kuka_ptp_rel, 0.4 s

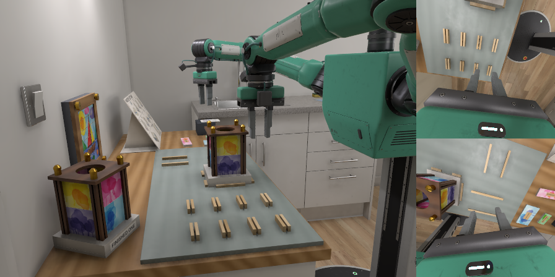R joints 123 58 -111 104 -72 93 -162, 552 -341 1065, -1 0 -100, 43 -90 -1, 45. L joints 124 37 -111 120 114 -78 -15, 464 129 1037, 0 0 -100, -100 0 0, 29. Torso joints 575. Base. Camera 688 881 1225, -11 -96 -25, -99 12 -3

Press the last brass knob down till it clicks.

END
